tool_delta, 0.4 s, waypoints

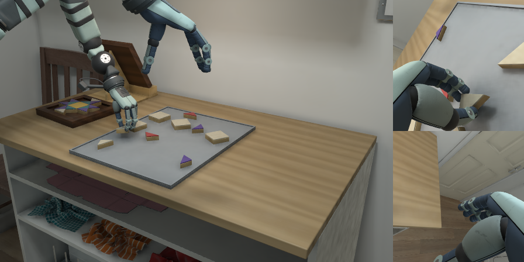R -36 162 681, 0 100 0, 96 0 29, 81, tips 13 -10 103, 18 89 104, 3 90 105, -11 90 102. L -215 454 1141, 0 100 0, -77 0 64, 18, tips 13 -24 105, 20 -54 105, 5 -54 106, -8 -34 52. Base. Camera 499, 0 38 92, 100 0 0

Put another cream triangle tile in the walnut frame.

R500500500500500500500 L493555476500500500485t500496499i500502500m500502499r500499498 B500500500
